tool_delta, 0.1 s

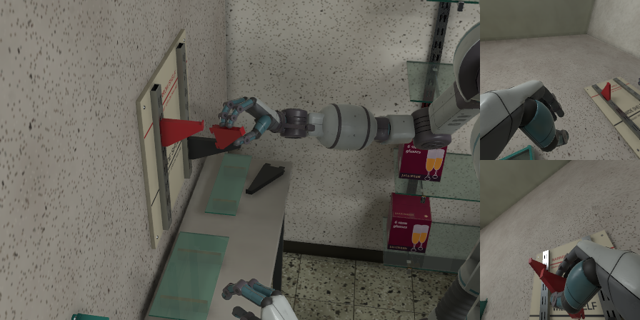R -21 921 1496, -63 16 -76, -45 -88 18, 37, tips 21 27 153, 30 82 154, 6 88 154. L -9 954 902, -75 25 61, 19 97 -16, 31, tips 22 -32 153, 30 -83 155, 6 -84 154. Base. Camera 1256, 0 56 83, 100 0 0

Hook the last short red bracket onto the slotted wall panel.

R498536483497516492486t503528493i500483495m501491498 L500500500500500500501t500500500i500500500m500500500 B500500500
